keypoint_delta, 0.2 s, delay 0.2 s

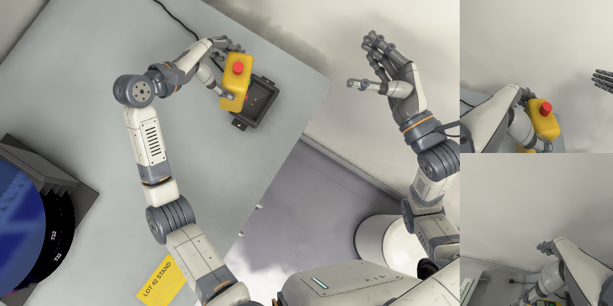R 251 682 269, -88 -3 47, 44 29 85, 96, tips 15 -12 123, 21 106 124, 4 106 125, -13 107 122, -28 104 102. L 20 792 288, 80 58 -14, -18 1 -98, 81, tips 15 7 123, 20 -89 126, 3 -89 126, -13 -89 122, -27 -78 109. Camera 1018, 1 99 14, 100 -1 0

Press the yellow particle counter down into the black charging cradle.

R500500500 L545504528462500468504501424t500467502i500529496m501522496r501508500
